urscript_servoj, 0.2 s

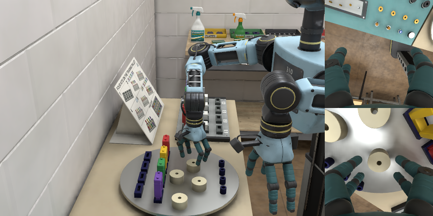R joints 77 42 -99 116 73 -78 133, 383 -116 80, 0 0 -100, 56 -83 0, 59, tips 19 -38 131, 19 37 131, -19 38 131, -19 -38 131. L joints 25 110 -13 111 -69 96 -75, 358 443 338, 0 0 -100, 0 -100 0, 112, tips 19 66 131, 19 -66 131, -19 -66 131, -19 66 131. Torso joints 797. Base. Camera 688 1088 843, -14 -90 -42, -99 16 -2
servoj([1.3365, 0.7285, -1.7327, 2.0181, 1.2706, -1.3676, 2.3128]) # right
rq_move(120) # right
set_thumb([0.019, -0.038, 0.131]) # right
set_index([0.019, 0.037, 0.131]) # right
set_middle([-0.019, 0.038, 0.131]) # right
set_ring([-0.019, -0.038, 0.131]) # right
servoj([0.4375, 1.9113, -0.2191, 1.9295, -1.1961, 1.6780, -1.3030]) # left
rq_move(0) # left
set_thumb([0.019, 0.066, 0.131]) # left
set_index([0.019, -0.066, 0.131]) # left
set_middle([-0.019, -0.066, 0.131]) # left
set_ring([-0.019, 0.066, 0.131]) # left
set_torso([0.797])
set_base([0.000, 0.000, 0.0000])

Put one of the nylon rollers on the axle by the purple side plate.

servoj([1.3287, 0.7257, -1.7380, 2.0125, 1.2595, -1.3596, 2.3130]) # right
rq_move(135) # right
set_thumb([0.019, -0.033, 0.131]) # right
set_index([0.019, 0.032, 0.131]) # right
set_middle([-0.019, 0.033, 0.131]) # right
set_ring([-0.019, -0.033, 0.131]) # right
set_base([0.000, 0.000, 0.0002])
